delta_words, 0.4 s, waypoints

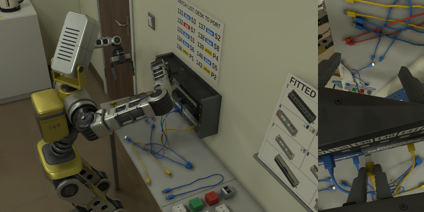R 75 960 1439, 38 91 17, 42 -1 -91, 14. L -206 1060 1826, 23 85 -48, 90 0 43, 100. Base. Camera 1245, 0 57 82, 100 0 0

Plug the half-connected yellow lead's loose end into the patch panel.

R right 14 up 2 away 8 tipnear 1 close 14 B500500500
